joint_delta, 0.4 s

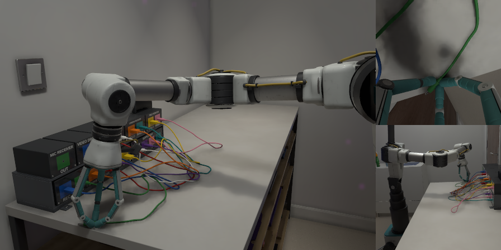R joints 90 17 -80 80 -106 87 118, 630 65 11, 19 8 -98, -56 83 -4, 4, tips 0 -11 199, 5 5 198, -4 5 198. Torso joints 247. Base. Camera 199 548 393, 37 -89 -25, -93 -38 -1

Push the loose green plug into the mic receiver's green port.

R515448481486449545696496t500509498i493494497m507493497 B500500500
